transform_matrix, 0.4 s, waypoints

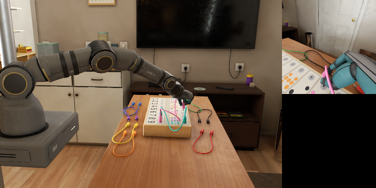R 589 446 101, -11 61 -78, 99 17 0, 2, tips 11 29 104, 13 49 105, 6 38 52. Base. Camera 511 -736 465, -10 96 -26, 99 10 0
matrix: -0.133 0.985 -0.106 0.589 0.772 0.170 0.613 0.446 0.622 0.000 -0.783 0.101; gripper: 0.002; thumb: 0.011 0.029 0.104; index: 0.013 0.049 0.105; middle: 0.006 0.038 0.052
base: 0.000 0.000 0.000

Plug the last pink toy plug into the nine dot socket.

matrix: -0.133 0.985 -0.105 0.590 0.772 0.170 0.613 0.446 0.622 0.000 -0.783 0.098; gripper: 0.000; thumb: 0.014 0.043 0.100; index: 0.015 0.035 0.100; middle: 0.006 0.038 0.053
